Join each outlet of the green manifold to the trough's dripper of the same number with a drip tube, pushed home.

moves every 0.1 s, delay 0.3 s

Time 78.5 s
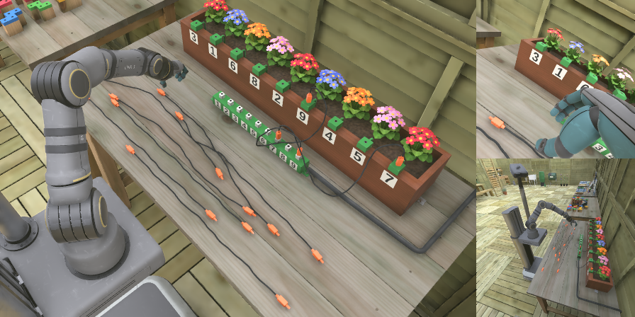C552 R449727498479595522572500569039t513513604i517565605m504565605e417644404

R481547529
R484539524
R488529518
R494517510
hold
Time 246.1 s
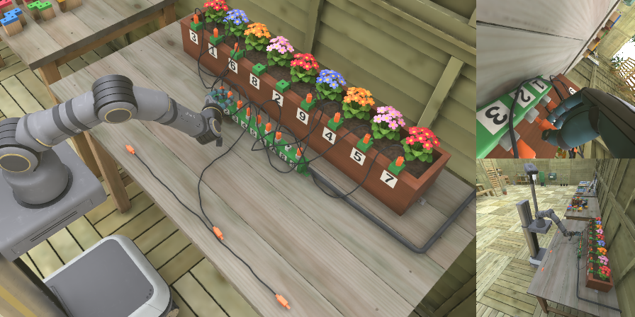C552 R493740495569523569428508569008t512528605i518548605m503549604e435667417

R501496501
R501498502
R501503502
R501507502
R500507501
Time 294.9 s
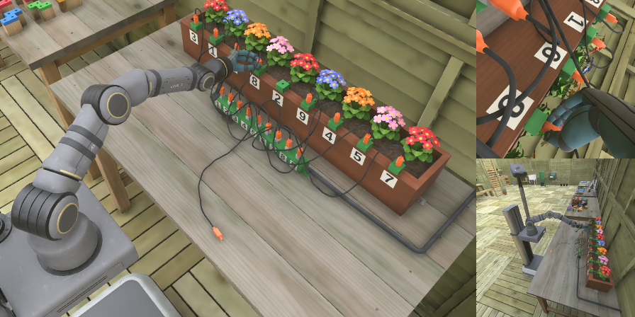C552 R515718508595529514487495599010t509528604i517549606m504551605e427675420

Rt503487500i500513500m500512500
Rt504487500i500512500m499510500
Rt503492500m499507500
hold
hold
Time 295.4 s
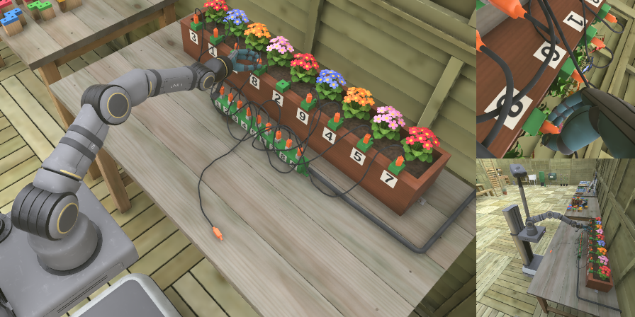C552 R515718509595529514487495599024t510521604i517557606m504558605e427675420

hold
R500499499i501500500
hold
R499499499
R495498498
R487496496
R475492491500500501500
R461487482501501504500
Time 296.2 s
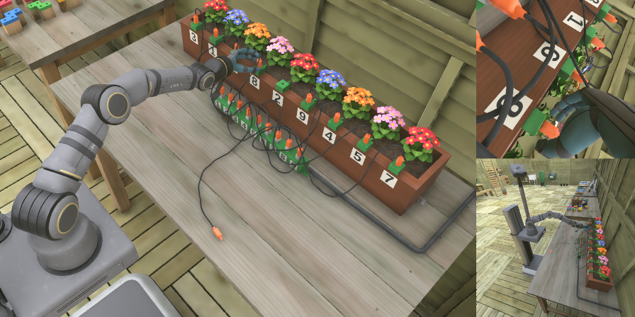C552 R515718509595529514487495599039t513513604i518565606m504565605e427674420

R450483472502502508500
R446482461504504513500
R449483453504506518500
R455486445505508520500
R463491439504508521500
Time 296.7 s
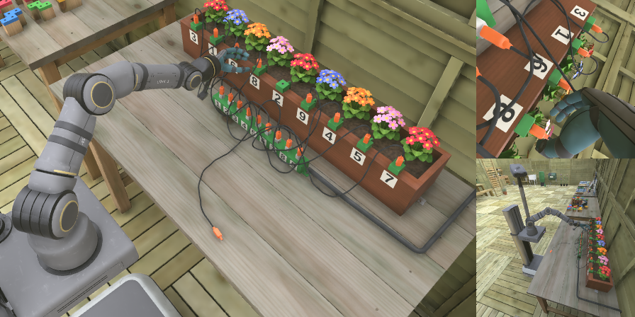C552 R504714504594531514487494599039t513513604i518565606m504565605e419663418

R473498434504509521500
R482504431504510521500
R491509429503511521500
R497512428503511521500
R502515428502512521500
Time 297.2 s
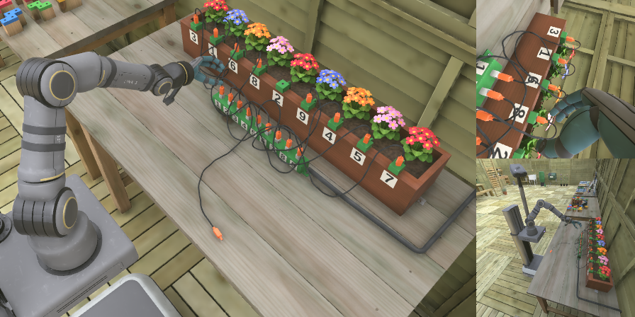C552 R486710483584553509498486599039t513513604i518565606m504565605e410641402

R505517428502513520500
R506518429502513519500
R507518429502514518500
R507518430501515518500
R507518430501516517500
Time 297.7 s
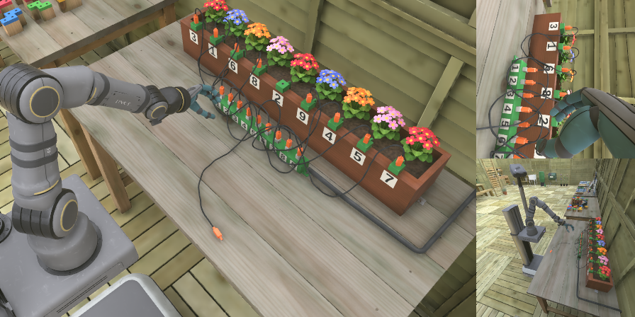C552 R484715455567574500518484597039t513513604i518565606m504565605e412632384

R507519430501517516500
R507519430501518515500
R507520430501519514500
R507522430501519513500
R506526432501520511500
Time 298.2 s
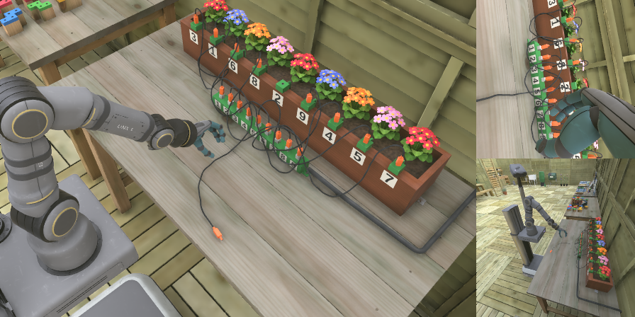C552 R486722429548587491538488592039t513513604i518565606m504565605e412629371

R505532435501521510500
R503538442502521509500
R502541452502521507500
R501537466503520506500
R500528479502517504500
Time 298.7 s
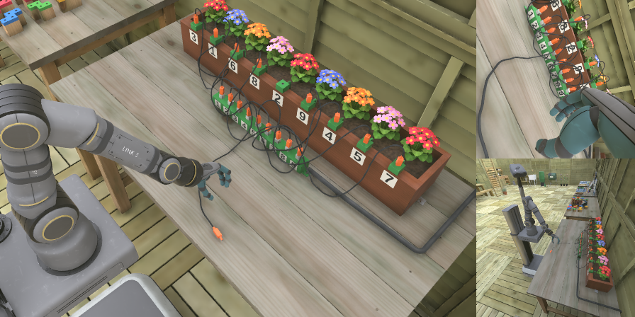C552 R488732401529594483561496579039t513513604i518565606m504565605e414629368

R500517489501512502500
hold
hold
hold
hold
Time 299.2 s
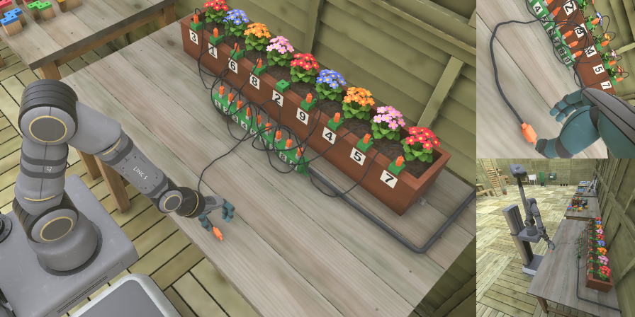C552 R488746386514597480581500559039t513513604i518565606m504565605e423632374

hold
hold
hold
R501500501
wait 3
R499507502t500501501i500498500m500498500
R497515503500501500500t500505501i500494500m500495500
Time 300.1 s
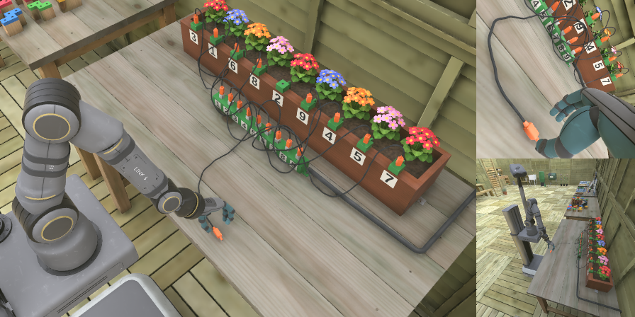C552 R488747385514597480582500557039t513513604i518565606m504565605e424632375

R497521503t500505500
R498522502500502500500t500505500i500494500m500495500
R499520501t500505500i500494500m500495500
R499517501t500504500i500494500m500495500
R500511500t500505500i500494500m500495500
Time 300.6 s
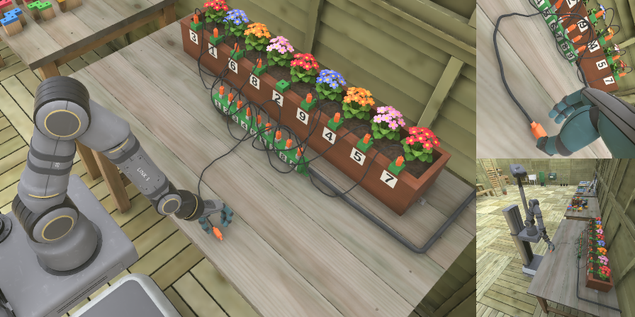C552 R487752386514597480583500556030t513517605i518560606m504561605e427634378

R500506500t500505500i500494500m500495500
Rt500505500i500494500m500495500
Rt500505500i500493500m500495500
Rt500505500i500492499m500495500
Rt500505500i500491499m500495500
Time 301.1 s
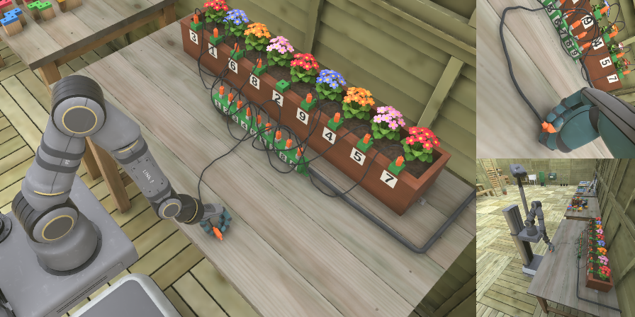C552 R487756387514597480583499555018t513523605i518553606m504554605e431638383

Rt500502499i500493498m500499499
Rt500508497i499491496m500498498
R499502498t501515495i499488495m500497498
R499492499501501502500t502518494i499487495m500495498
R500479501504502502500
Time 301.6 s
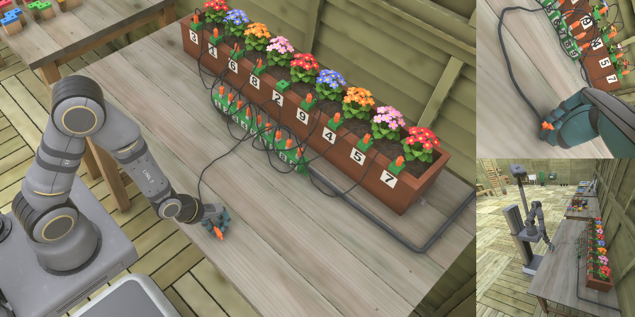C552 R488756387515597480583499555010t513526605i518549607m504549606e431638383

R502463512510504502500t502514495i499489496
R503451524515506503500t502512496i499491496m500497498
R505449536519507503500
R506451546520508503500i500491497m500497499
R507458553521508504500
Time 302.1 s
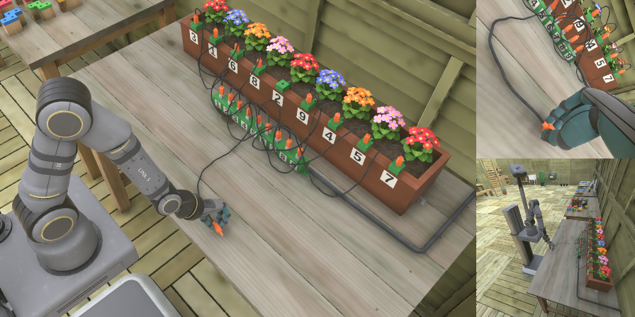C552 R487751388512598484584498554008t512528605i518548606m503549605e427635378

R507463559522508504500t502514496i499490497
R507466561522508504500t502515495i499488496m501495498
R507468562522509504500t502517494i499487495
R507469563522509504500
R506471563522509504500
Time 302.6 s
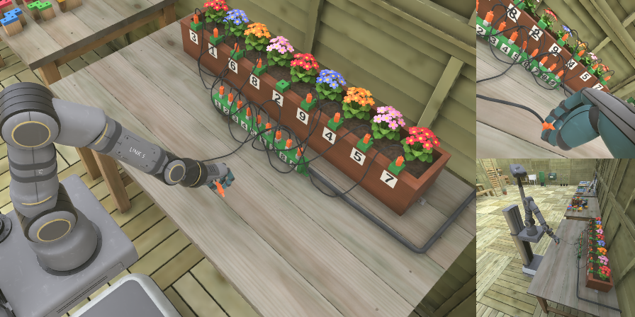C552 R489732409507599513590489541009t512528604i518548606m503550605e417630369

R506471563522508504500
R506471563522508503500
R507471563522508503500
R507471563522508503500
R508471563522509503500
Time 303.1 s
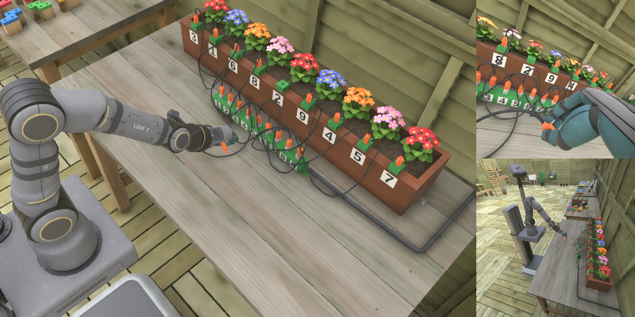C552 R491720432504592538595484527008t512528604i519547606m504550605e417630372

R510472563522509504500t504517494
R517475562522509504500
R526480559522508504500
R537486554522508503500
R548492547522508503500
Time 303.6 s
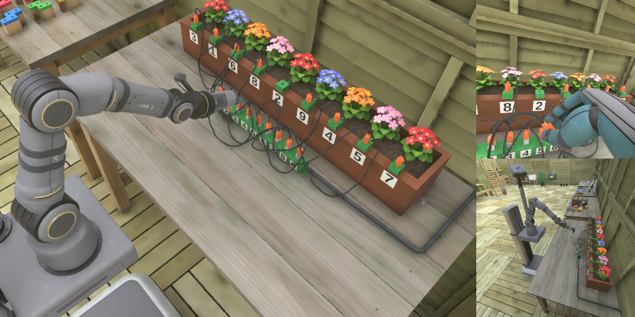C552 R494707461506576565598484509008t512528604i519547606m504549605e419632381

R557500537522509503500
R563506528523509503500
R566511520523509503500
R565513515523509503500
R555512509521509504500
